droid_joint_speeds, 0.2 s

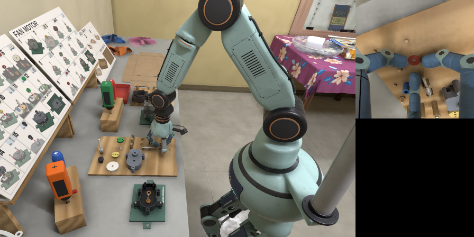R joints 21 28 125 9 20 -70, 343 -144 11, 0 0 -100, 76 65 0, 23, tips 0 -20 133, 17 10 133, -17 10 132. Torso joints 276. Base. Camera 357 527 671, -9 -80 -60, -100 5 8

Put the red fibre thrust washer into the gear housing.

[-0.01, 0.09, 0.00, 0.03, -0.09, -0.03, 0.83, 0.000, 0.000, 0.000, 0.000, 0.000, 0.000, 0.000, 0.000, 0.000, 0.000, 0.000, 0.000, 0.00]
